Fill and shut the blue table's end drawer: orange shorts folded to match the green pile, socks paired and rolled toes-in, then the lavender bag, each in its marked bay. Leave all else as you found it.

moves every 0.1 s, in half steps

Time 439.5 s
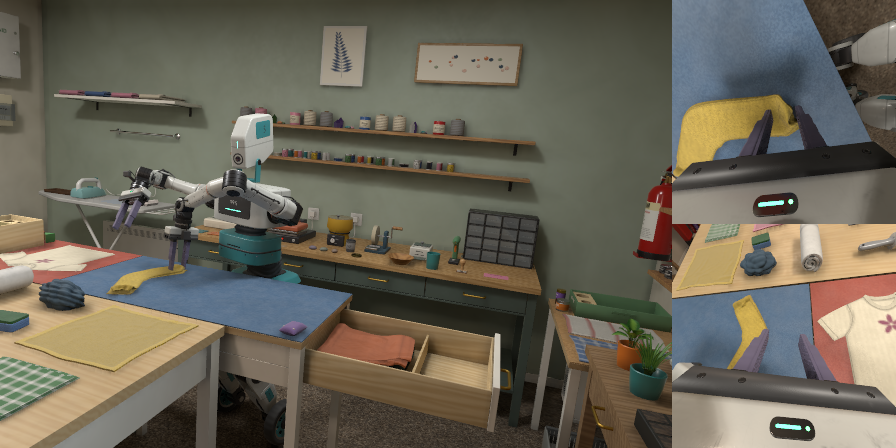C510 R290603713492573433412527540056e286566832 L344645720491599491570512571043e407548686

L495504495497500503492
L494506492495500505500
L495504495495500503494
L495506495495500503500
L494504492495498505493
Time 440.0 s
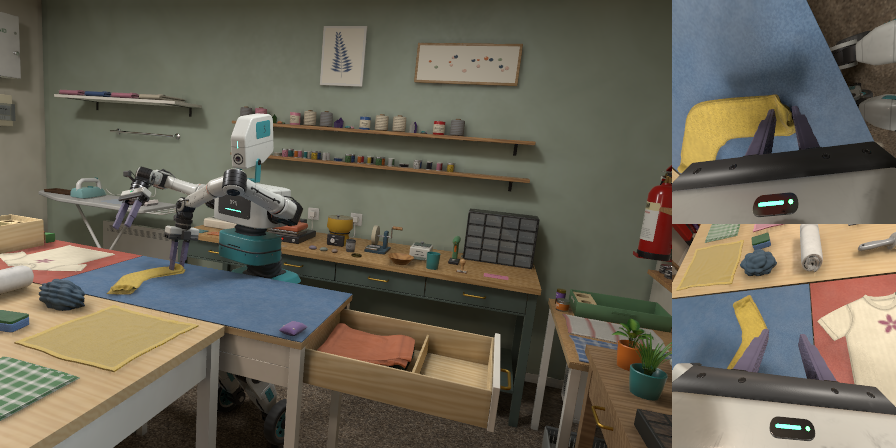C510 R290603713492573433412527540056e286566832 L344645719490599489569515570031e406547687

L492504492494498507500
L493504494494500507493
L491506494492500506500
L495504497494500507491
L495506495494500507491
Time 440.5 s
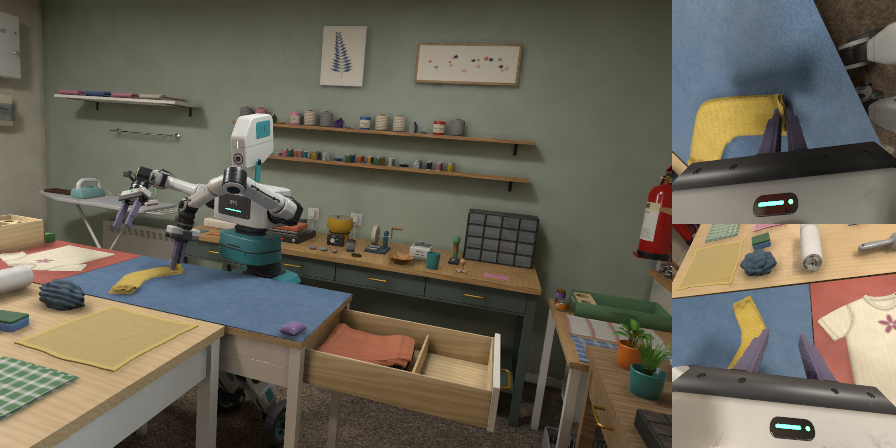C510 R290603713492573433412527540056e286566832 L342645718484597484568523570008e406545688

L497504497495500505495
hold
hold
hold
hold
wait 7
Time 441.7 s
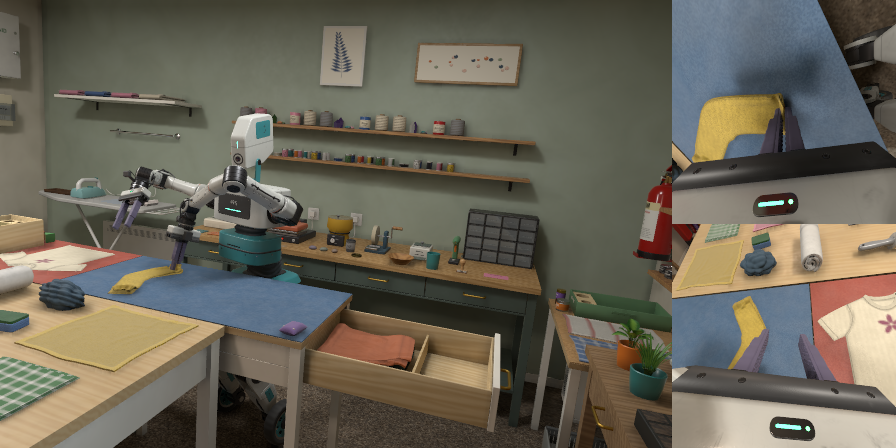C510 R290603713492573433412527540056e286566832 L342645717482597482567526569005e406544689

L499498498500500498500
L497488497503500497500
L497476497505500495500
L499470498505500495500
L497466497506500493500e509492496
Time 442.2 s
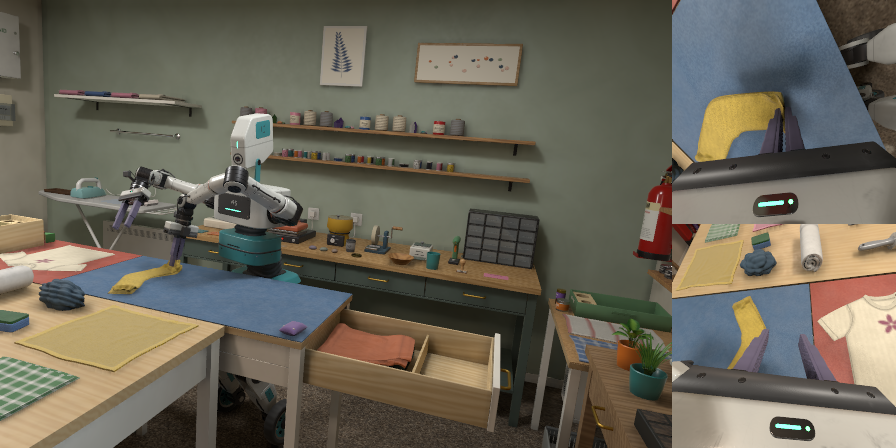C510 R290603713492573433412527540056e286566832 L341639717486598485568521570005e408544687

L497466497506500493500e507492498
L497474497505500495500e507496496
L498482500505500497500
hold
L500498500
